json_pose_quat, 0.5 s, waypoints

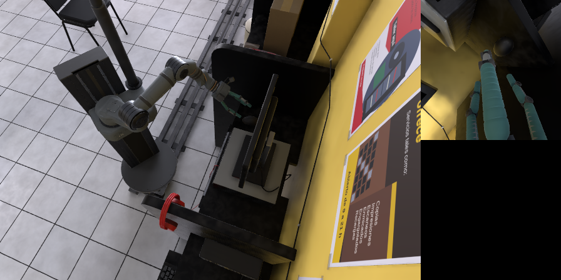R 326 623 111, 73 46 -50, -43 -27 -86, 88. Base. Camera 932 36 1369, -39 23 -89, 56 83 -4
{"arm": {"position": [0.326, 0.623, 0.111], "rotation": [0.436, -0.759, 0.419, -0.240], "gripper": 0.088}, "base": [0.000, 0.000, 0.000]}

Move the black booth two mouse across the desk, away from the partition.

{"arm": {"position": [0.289, 0.589, 0.161], "rotation": [0.434, -0.757, 0.422, -0.245], "gripper": 0.128}}
